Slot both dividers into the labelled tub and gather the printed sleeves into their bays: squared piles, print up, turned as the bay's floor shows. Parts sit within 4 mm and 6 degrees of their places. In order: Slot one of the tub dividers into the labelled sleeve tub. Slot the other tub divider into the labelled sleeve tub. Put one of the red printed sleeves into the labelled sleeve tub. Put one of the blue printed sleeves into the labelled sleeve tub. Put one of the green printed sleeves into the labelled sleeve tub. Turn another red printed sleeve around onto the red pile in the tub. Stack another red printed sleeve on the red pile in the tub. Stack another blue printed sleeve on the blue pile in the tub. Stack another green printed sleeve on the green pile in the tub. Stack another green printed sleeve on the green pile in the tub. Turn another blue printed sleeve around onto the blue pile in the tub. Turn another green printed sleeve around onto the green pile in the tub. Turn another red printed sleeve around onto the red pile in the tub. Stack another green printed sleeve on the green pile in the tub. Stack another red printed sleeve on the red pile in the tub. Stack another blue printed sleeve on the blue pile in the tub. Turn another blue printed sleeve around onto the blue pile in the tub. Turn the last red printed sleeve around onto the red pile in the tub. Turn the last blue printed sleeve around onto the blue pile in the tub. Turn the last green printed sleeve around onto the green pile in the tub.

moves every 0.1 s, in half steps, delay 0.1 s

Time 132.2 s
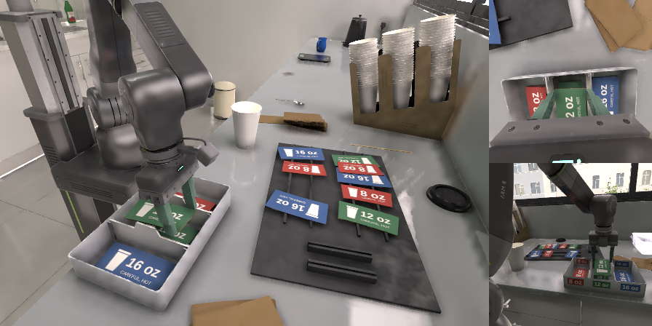C534 R473595348513599495465500407062e434478415

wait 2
R500498503
hold
R499500504
hold
R500498503
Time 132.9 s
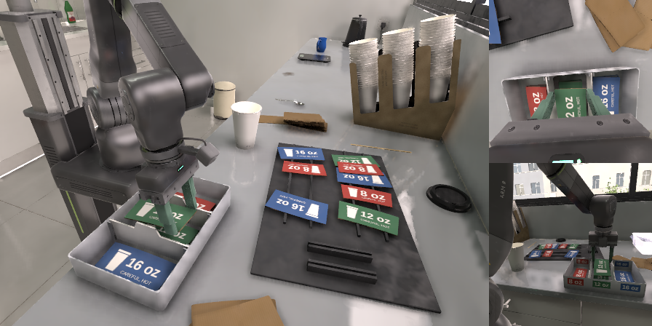C534 R473596349513599495465500406062e434477415

hold
R500504500498502496500
R500514500496504492500
R499524502496502492500
R497532503
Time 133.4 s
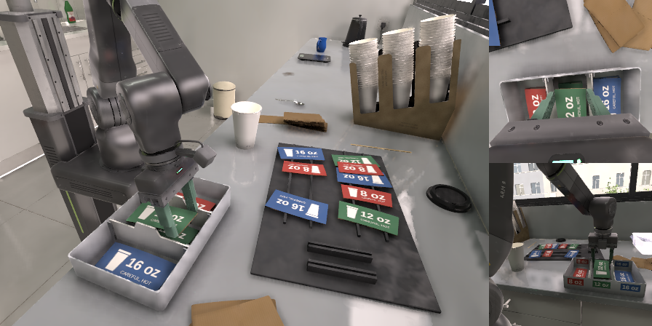C534 R474598349516598493463500407062e434477415

R499530502
R499522502
R499514502500502500504
hold
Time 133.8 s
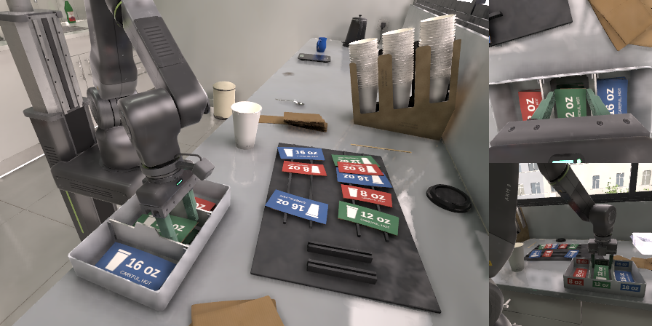C534 R474604349517598493463500407062e436479412

hold
hold
hold
hold
R500480503
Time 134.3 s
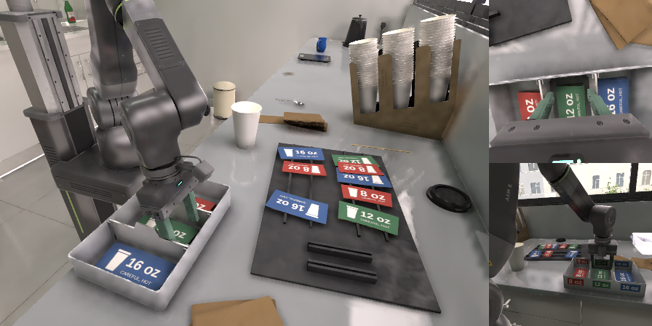C534 R474604349517598493462500407066e436479411

R500458503
R497438503
R503426505500494500500
R525430517500466503500
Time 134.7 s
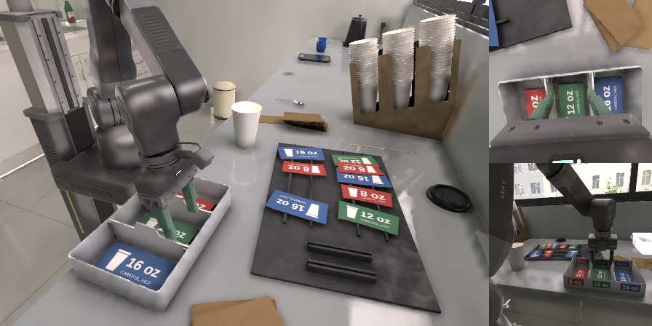C534 R474596349517598493462500407066e433477416

R551446533500436503500
R575472544500420503500
R587494552501418506500
R591506555499418504500
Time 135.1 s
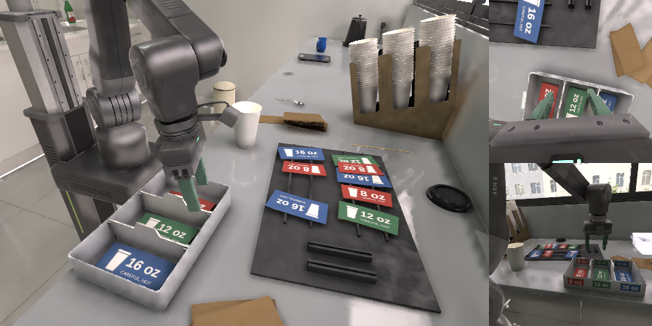C534 R484584355517599500503499400066e432476421

R593506557499418504500
R590504557497418503500
R590504557497420503500
R590504557497420503500
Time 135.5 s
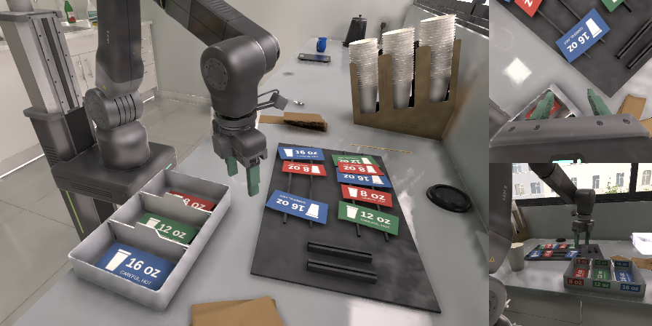C534 R504586367510599507561500421066e444479420

R591506555497418500497
R589506556497418500500
R589504556496420502500
R591504555496420499500
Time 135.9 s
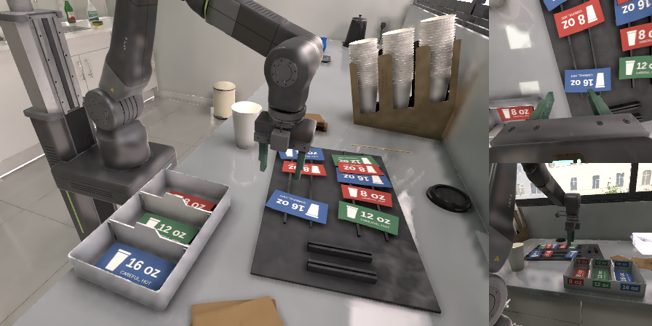C534 R522587378504600509594500465066e457484422

R589504556496418499500
R589504556496418499500
R591504555497418497500
R590504554497418495500
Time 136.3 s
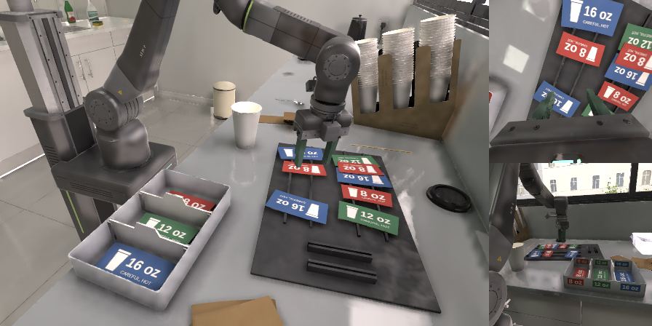C534 R545588391497600505594501534063e471492427

R587504554497420495500
R589504556498420496500
R590506554498418496500
R585514550498420496500
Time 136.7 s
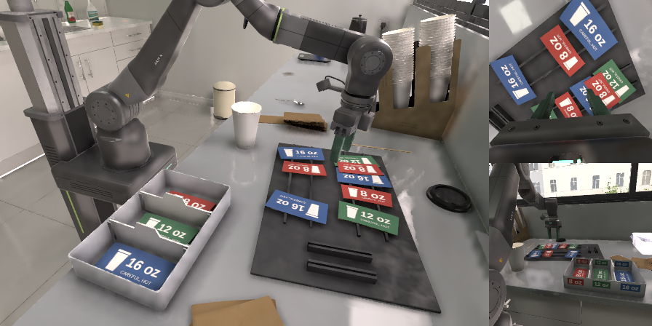C534 R565589404498600502557500582063e483501432

R576526546498428496500
R555542534498454496500
R532552521500482497500
R514550508
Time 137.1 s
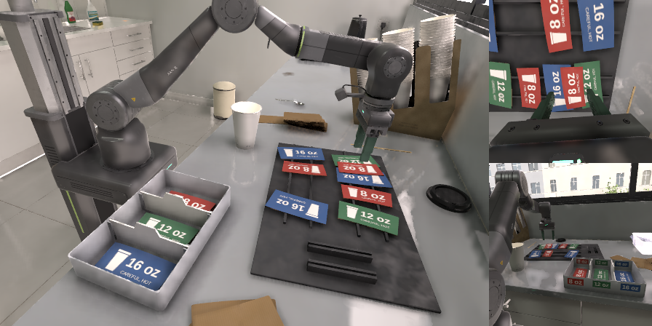C534 R582596413499600499510501600063e495514437

R503542503
R497522500
R497506500
hold
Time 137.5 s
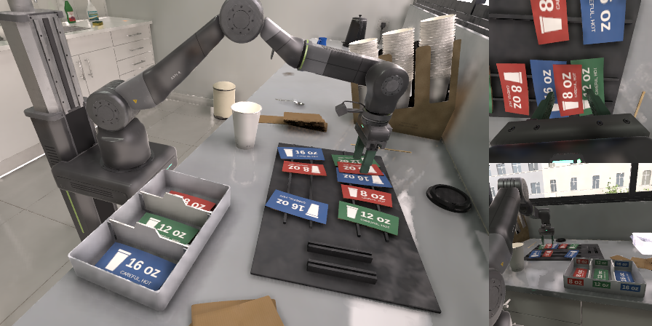C534 R584605415500600499508501600063e498518438

hold
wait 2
R497496497
R495496496
hold
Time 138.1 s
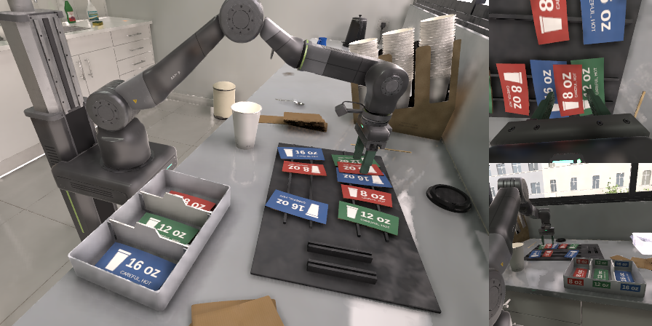C534 R584604415500600499508501600063e498518438

hold
hold
R500508500
R500514500
R498514499
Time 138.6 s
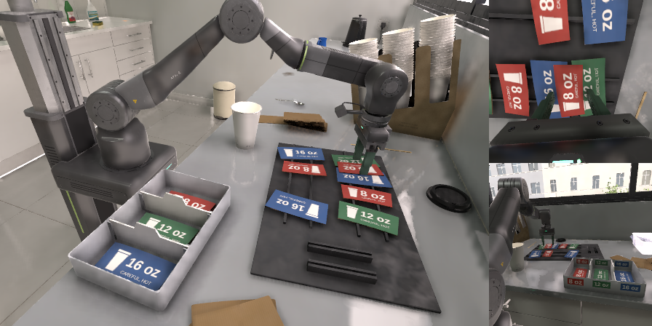C534 R584606414500600499508501600063e498518438

R498510499500498500497
hold
R497502500500500500500
hold
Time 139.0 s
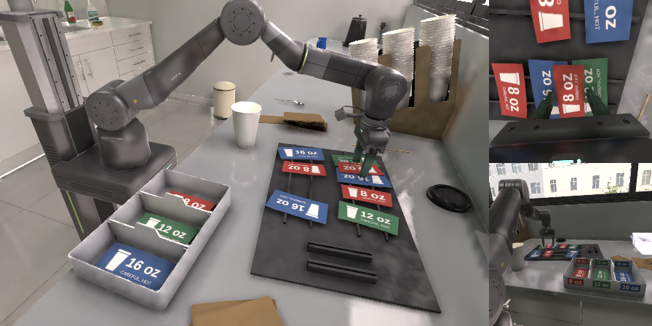C534 R584607414500600500507500600063e499519437

hold
R497502500500500500497
hold
R497502500500500500497
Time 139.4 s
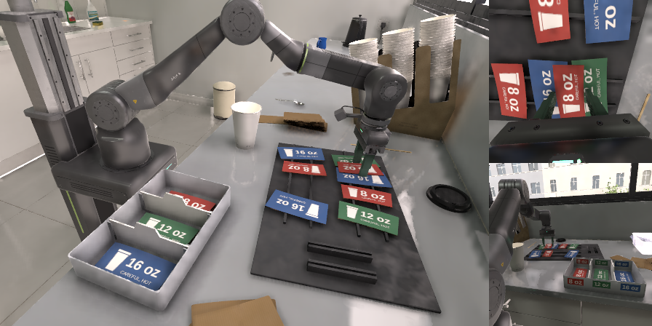C534 R584607414500600500507500600056e499519437

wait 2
R498500499
R497488500
R496470499500504500500
R491442498500518500500
R479424494500538500500
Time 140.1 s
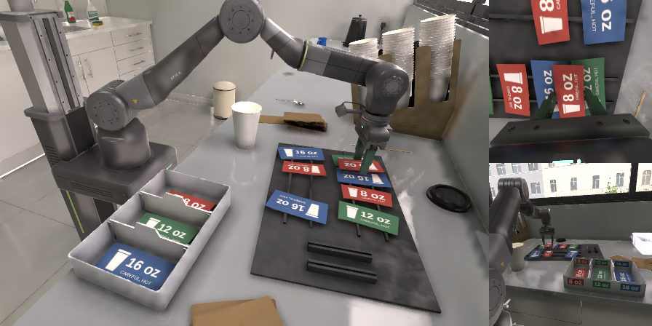C534 R584603414500600500510500599056e498518437

R448432482500560500500
R417452472500578500500
R401474467500586500500
R396490463500588500500
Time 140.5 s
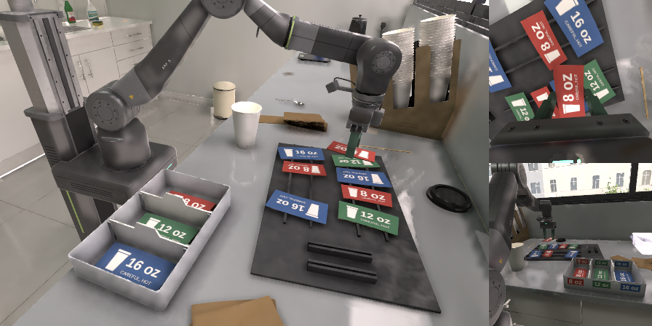C534 R571591410500600500556500583056e488505436

R396498463500586500500
R395496465500586500500
R395496465500586500500
R395496465502588501500
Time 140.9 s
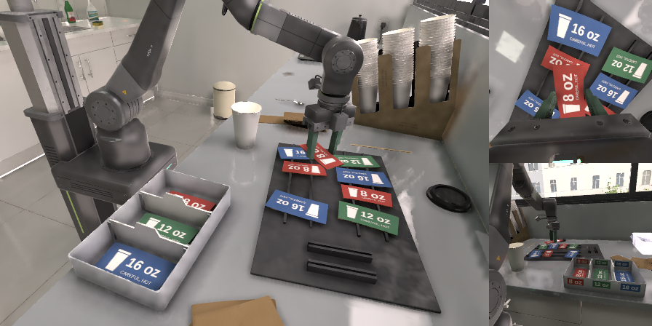C534 R548590402501600500595500530056e472492433

R395496465502588501500
R397496466500586500500
R397496466500586500500
R395496465499586502500
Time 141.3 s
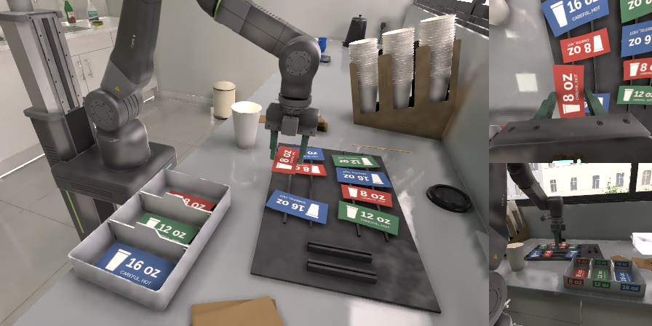C534 R528590395501600500596499473056e457483431

R396496463499586502500
R398496464500586500500
R397496466502588501500
R395498465502588501500
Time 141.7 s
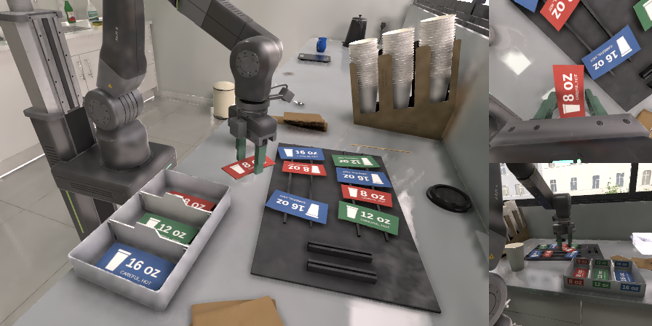C534 R502589386501600500552500414056e443477430

R395498465499586502500
R398498467499584502500
R408500470499578502500
R420506475500566500500
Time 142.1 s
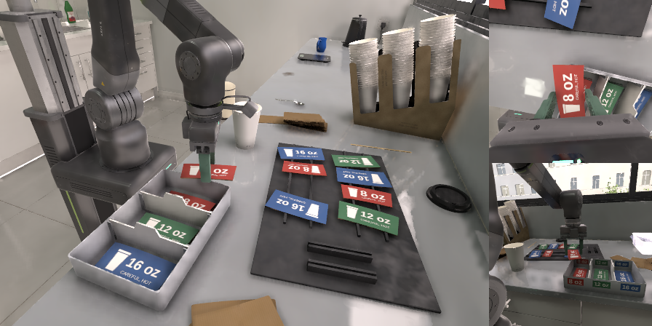C534 R480589378501600500489500401056e431473431

R447516483500540500500
R473524492
R493518497
R498506499
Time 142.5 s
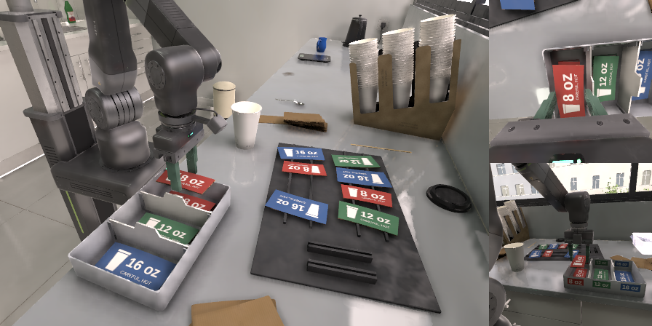C534 R470593374501600500465501406056e427473430

hold
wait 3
R500500503
R502500504
hold
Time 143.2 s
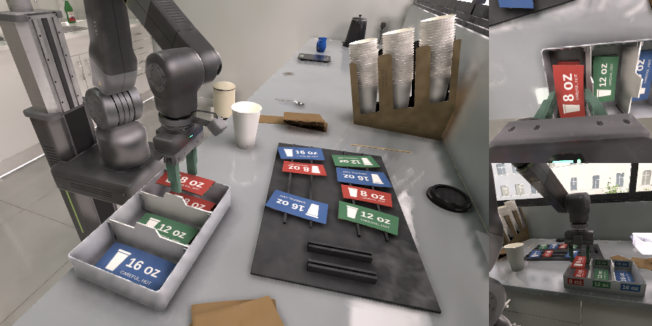C534 R470593374500600500465500406056e427473429

hold
hold
R499508502
R499516502
R499520502
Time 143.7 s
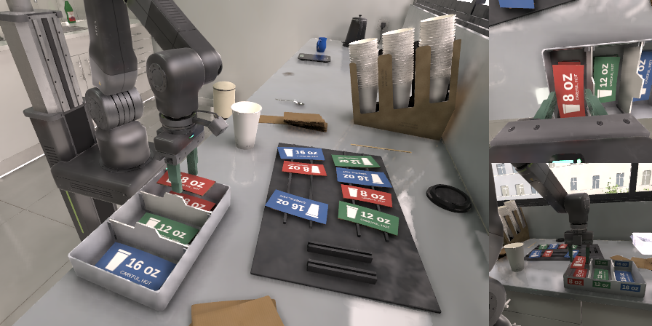C534 R470593375500600500465500406056e428473429

R500522500
R500530500
R499538502
R499540502
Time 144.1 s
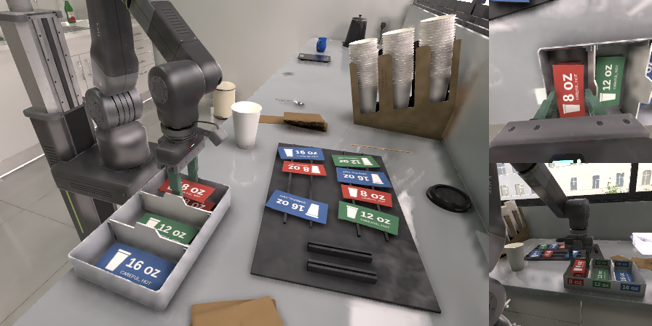C534 R470598375500600500465500406056e431474426

R499536502
R499528502
R499518502499500502503
hold
